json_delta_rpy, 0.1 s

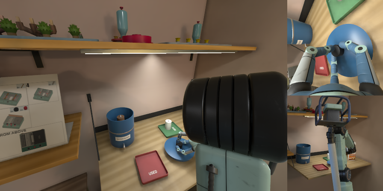R 223 -324 58, 75 -3 -66, -66 1 -75, 21, tips 0 -10 142, 20 8 145, -21 8 145. Base. Head -50 22. Camera 81 139 510, 60 -71 -37, -77 -64 0

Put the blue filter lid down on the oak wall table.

{"arm": {"position": {"x": -0.1, "y": 0.2, "z": -3.9}, "grip": 0.04, "index": {"index_x": 1.5, "index_y": 0.9, "index_z": 1.0}, "middle": {"middle_x": -0.5, "middle_y": 0.9, "middle_z": 1.5}}}
